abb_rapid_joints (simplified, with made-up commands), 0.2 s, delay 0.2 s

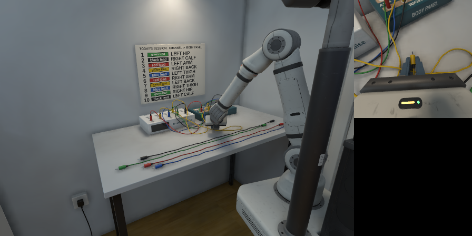R joints -30 13 132 -95 35 -48, 543 128 15, 72 -25 -64, -32 -95 0, 13. Torso joints 271. Base. Camera -399 573 427, 92 -22 -32, -24 -97 -4
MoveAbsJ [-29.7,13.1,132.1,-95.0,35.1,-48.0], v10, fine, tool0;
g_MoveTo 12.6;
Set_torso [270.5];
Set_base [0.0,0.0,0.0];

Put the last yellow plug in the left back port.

MoveAbsJ [-29.2,6.9,130.1,-80.5,34.5,-57.5], v300, fine, tool0;
g_MoveTo 0.0;
